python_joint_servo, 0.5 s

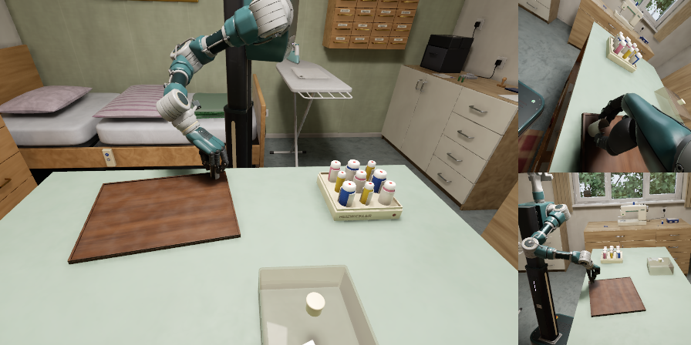R joints -66 -8 68 113 94 -67 -79, -39 -415 46, -1 0 -100, 100 1 -1, 23, tips 15 28 124, 24 66 125, 7 64 125, -10 40 66, -22 40 59. Torso joints 763. Base. Camera 286 -1066 487, -22 81 -54, 96 27 3
arm.servo_j([-1.150, -0.145, 1.194, 1.977, 1.641, -1.173, -1.372])
arm.gripper.move(0.023)
arm.move_thumb(0.015, 0.028, 0.124)
arm.move_index(0.024, 0.066, 0.125)
arm.move_middle(0.007, 0.064, 0.125)
arm.move_ring(-0.010, 0.040, 0.066)
arm.move_little(-0.022, 0.040, 0.059)
torso.move(0.763)
base.move(0.000, 0.000, 0.000)

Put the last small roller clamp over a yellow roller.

arm.servo_j([-1.159, -0.137, 1.278, 2.051, 1.668, -1.272, -1.330])
arm.gripper.move(0.007)
arm.move_thumb(0.016, 0.036, 0.122)
arm.move_index(0.023, 0.062, 0.124)
arm.move_middle(0.007, 0.061, 0.124)
arm.move_ring(-0.010, 0.040, 0.060)
arm.move_little(-0.021, 0.040, 0.054)
